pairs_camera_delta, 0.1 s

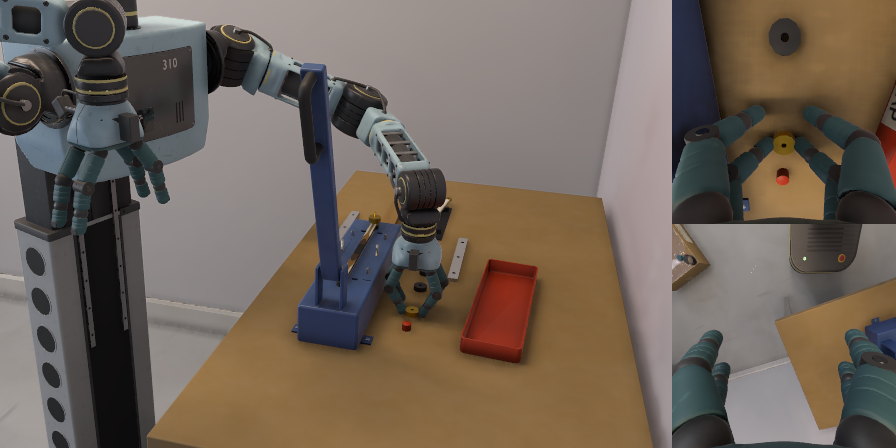R -280 -24 914, -3 92 38, 57 -30 77, 112, tips 19 -66 131, 19 66 131, -19 66 131, -19 -66 131. L 139 140 1302, -1 90 44, 97 12 -23, 35, tips 19 26 131, 19 -26 131, -19 -17 132, -19 18 133. Base. Camera 640, 3 -92 -38

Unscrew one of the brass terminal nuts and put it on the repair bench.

R: position x=+0 y=+0 z=+0 rotation rx=+0.0 ry=+0.0 rz=+0.1 | L: position x=-1 y=+2 z=+1 grip=-1 thumb thumb_x=+0 thumb_y=+0 thumb_z=+0 index index_x=+0 index_y=+0 index_z=+0 middle middle_x=+0 middle_y=+6 middle_z=-2 ring ring_x=+0 ring_y=-7 ring_z=-3 | base forward=+0 left=+0 turn_left=+0.0
